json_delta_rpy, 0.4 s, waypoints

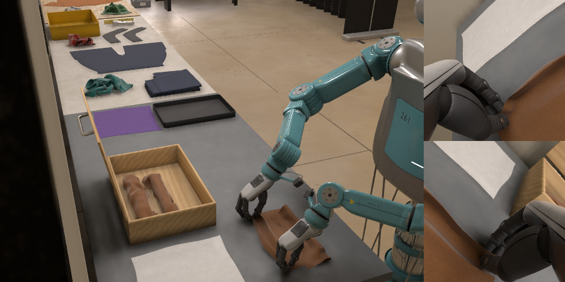R 581 -104 864, 0 0 -100, 100 -2 0, 2, tips 16 40 123, 21 56 125, 4 60 125. L 572 115 864, 0 0 -100, -99 -17 0, 3, tips 15 -40 123, 21 -57 125, 4 -59 125. Base. Camera 1070 892 1736, -30 -82 -48, -94 34 0

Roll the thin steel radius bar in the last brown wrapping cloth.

{"right": {"position": {"x": 0.1, "y": 0.1, "z": -0.4}, "rotation": {"roll": -0.2, "pitch": 0.0, "yaw": 0.3}, "grip": 0.00, "thumb": {"thumb_x": 1.1, "thumb_y": 13.4, "thumb_z": -4.9}, "index": {"index_x": -1.0, "index_y": -8.7, "index_z": -3.2}, "middle": {"middle_x": 0.0, "middle_y": -5.2, "middle_z": -2.0}}, "left": {"position": {"x": -0.1, "y": 0.4, "z": -1.8}, "rotation": {"roll": 0.0, "pitch": 0.1, "yaw": -0.1}, "grip": 0.00, "thumb": {"thumb_x": 1.1, "thumb_y": -14.2, "thumb_z": -5.7}, "index": {"index_x": 0.0, "index_y": 9.1, "index_z": -4.0}, "middle": {"middle_x": 0.0, "middle_y": 5.2, "middle_z": -2.0}}, "base": {"forward": 0.1, "left": -0.5, "turn_left": 0.0}}
